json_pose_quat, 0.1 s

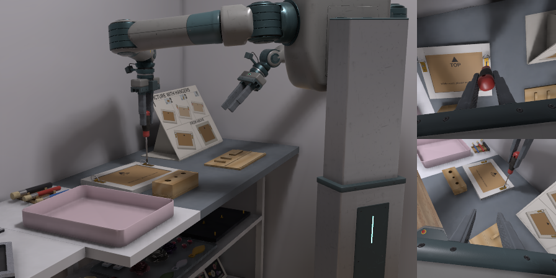R 518 136 244, -1 71 -71, 100 0 -1, 50. L 614 437 193, 0 0 -100, 62 -79 0, 32. Base. Camera -1403 1071 580, 89 -40 -21, -40 -91 0
{"right": {"position": [0.518, 0.136, 0.244], "rotation": [0.273, -0.654, -0.653, -0.267], "gripper": 0.050}, "left": {"position": [0.614, 0.437, 0.193], "rotation": [0.001, 0.946, 0.325, -0.001], "gripper": 0.032}, "base": [0.000, 0.000, 0.000]}

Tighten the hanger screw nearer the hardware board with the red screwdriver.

{"right": {"position": [0.517, 0.135, 0.244]}, "left": {"position": [0.615, 0.437, 0.195], "rotation": [0.001, 0.804, 0.595, -0.002], "gripper": 0.000}}
